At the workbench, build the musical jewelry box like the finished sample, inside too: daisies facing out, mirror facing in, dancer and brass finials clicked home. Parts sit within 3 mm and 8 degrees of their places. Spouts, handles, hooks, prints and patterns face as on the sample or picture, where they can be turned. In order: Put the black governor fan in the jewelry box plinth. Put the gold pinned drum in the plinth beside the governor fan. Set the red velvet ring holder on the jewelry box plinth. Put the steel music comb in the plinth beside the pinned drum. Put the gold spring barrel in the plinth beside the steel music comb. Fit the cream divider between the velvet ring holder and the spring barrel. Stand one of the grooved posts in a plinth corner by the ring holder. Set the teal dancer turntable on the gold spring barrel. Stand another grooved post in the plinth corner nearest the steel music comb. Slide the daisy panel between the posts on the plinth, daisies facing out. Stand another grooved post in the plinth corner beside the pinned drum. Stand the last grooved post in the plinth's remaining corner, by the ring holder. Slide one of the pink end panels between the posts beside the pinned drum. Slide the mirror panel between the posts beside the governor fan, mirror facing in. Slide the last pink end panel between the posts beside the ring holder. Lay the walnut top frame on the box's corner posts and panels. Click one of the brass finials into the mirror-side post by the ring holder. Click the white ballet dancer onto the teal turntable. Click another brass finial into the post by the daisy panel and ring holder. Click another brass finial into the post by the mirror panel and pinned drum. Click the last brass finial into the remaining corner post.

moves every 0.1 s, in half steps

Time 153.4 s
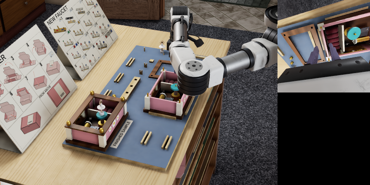C535 R536740636501600499464499407035e538691546

R513510579e462496577
R516526597499498496500e459500596
R517532607
R517534607499498496500
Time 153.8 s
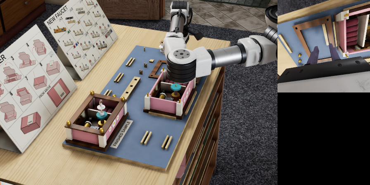C535 R539743651503600498465499406035e530691564

R518532600
R516530587500500498500
R512530563
R506530538
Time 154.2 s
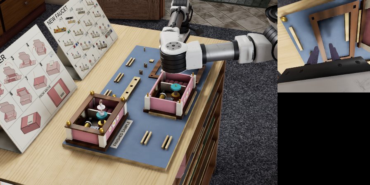C535 R542750671504600498465499406035e527695582

R503524516500500500500
R501516506
hold
hold
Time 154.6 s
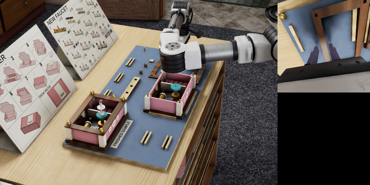C535 R543754673504600497465499406035e527697585

hold
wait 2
R498506500e500496498
R498512500
R498518500
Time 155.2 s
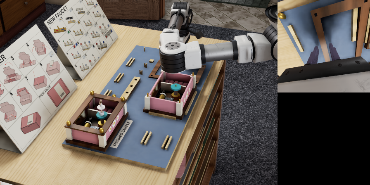C535 R542755673504600498465499406035e527697585

R500520500502498500500
R500516500
R500512498
hold
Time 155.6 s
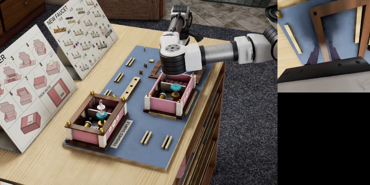C535 R542758673504600498466500406035e527699584

hold
hold
R500500500500500500478
hold
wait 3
